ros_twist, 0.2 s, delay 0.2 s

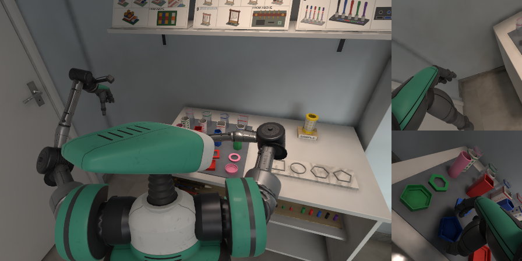R 559 -37 39, -1 0 -100, 99 -12 -1, 63, tips 15 8 124, 24 86 125, 6 86 125, -10 40 66, -21 39 59. L 669 328 286, 0 0 -100, -100 0 0, 96, tips 15 12 123, 21 -106 124, 4 -106 125, -13 -107 122, -28 -104 102. Base. Camera -237 -103 784, 81 2 -59, -1 -100 -5

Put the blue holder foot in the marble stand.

right_twist: {linear: {x: 0.000, y: 0.001, z: -0.002}, angular: {x: 0.00, y: 0.00, z: 0.00}}
right_gripper: {position: 0.063}
right_thumb: {thumb_x: 0.000, thumb_y: 0.008, thumb_z: 0.000}
right_index: {index_x: 0.000, index_y: -0.008, index_z: 0.000}
right_middle: {middle_x: 0.000, middle_y: -0.005, middle_z: 0.000}
right_ring: {ring_x: 0.000, ring_y: 0.000, ring_z: 0.000}
right_little: {little_x: 0.000, little_y: 0.000, little_z: 0.000}
left_twist: {linear: {x: 0.000, y: 0.000, z: 0.000}, angular: {x: 0.00, y: 0.00, z: 0.00}}
left_gripper: {position: 0.096}
left_thumb: {thumb_x: 0.000, thumb_y: 0.000, thumb_z: 0.000}
left_index: {index_x: 0.000, index_y: 0.000, index_z: 0.000}
left_middle: {middle_x: 0.000, middle_y: 0.000, middle_z: 0.000}
left_ring: {ring_x: 0.000, ring_y: 0.000, ring_z: 0.000}
left_little: {little_x: 0.000, little_y: 0.000, little_z: 0.000}
cmd_vel: {linear: {x: 0.000, y: 0.000}, angular: {z: 0.00}}
